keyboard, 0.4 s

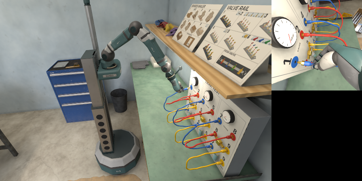R 340 627 1009, 66 65 37, -9 56 -82, 0, tips 13 35 126, 16 52 126, 6 46 63. Base. Camera 909, -3 52 86, 100 6 0

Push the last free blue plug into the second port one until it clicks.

> d2 thumb -1 -2 1 index -1 2 1
